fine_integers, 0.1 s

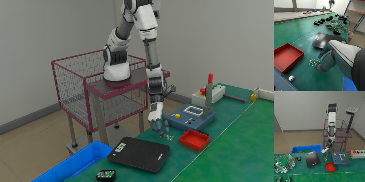R 777 -202 26, 37 14 -92, 35 -93 0, 16, tips 15 25 124, 15 68 126, 6 43 74, -10 40 66. Camera 1460 -877 646, -73 56 -40, 63 78 -5
77666,-20171,2572,-29557,-5411,-6096,1568,1498,2507,12410,1514,6801,12553,637,4349,7421,-1003,4002,6596

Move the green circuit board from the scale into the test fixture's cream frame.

77919,-19892,2514,-29684,-5050,-6226,1581,1492,2505,12395,1454,6904,12536,656,4344,7423,-1004,3999,6603
